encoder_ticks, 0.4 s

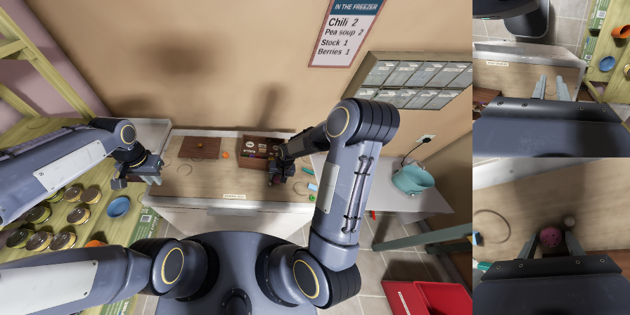R joints -14 45 -18 108 -15 30 21, 446 -191 33, 0 0 -100, 11 99 0, 57. L joints -1 -10 -4 121 -22 70 5, 293 289 262, 0 0 -100, 1 100 0, 20. Torso joints 581. Base. Head 2 53. Camera 46 3 737, 60 2 -80, 4 -100 0
1891,2560,1846,3271,1873,2388,2282,57,2038,1932,2008,3425,1799,2841,2103,20,581,0,0,2048,2071,2652

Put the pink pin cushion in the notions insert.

1891,2562,1845,3272,1873,2387,2282,42,2038,1932,2008,3425,1799,2841,2103,20,581,0,0,2048,2071,2652
